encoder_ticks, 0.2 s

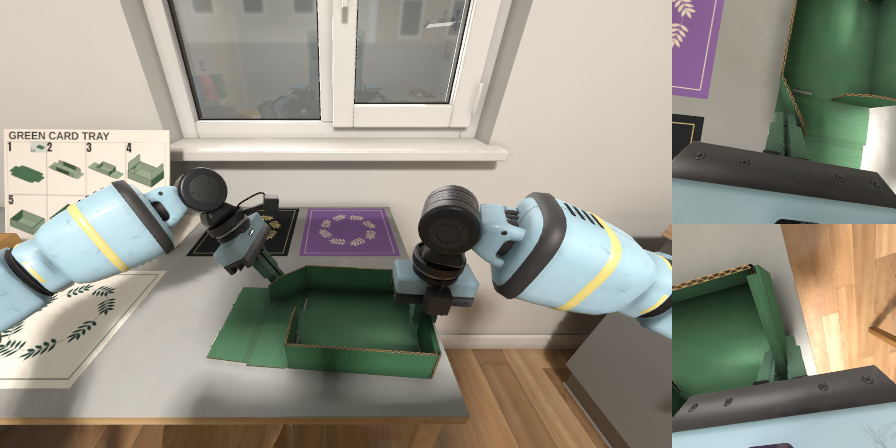R joints 119 33 -77 101 86 -100 71, 531 -144 802, 1 0 -100, -8 -100 0, 9. L joints 118 32 -74 76 104 -81 -52, 622 116 824, -3 -50 -86, -100 9 -1, 4. Torso joints 251. Base. Head 0 31. Camera 249 0 1174, 85 0 -52, 0 -100 0
3407,2429,1171,3198,3023,915,2857,9,3396,2411,1209,2917,3230,1128,1451,4,251,0,0,2048,2047,2406

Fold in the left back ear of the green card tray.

3402,2430,1168,3197,3019,920,2858,8,3391,2422,1211,2961,3226,1135,1482,7,251,0,0,2048,2047,2406
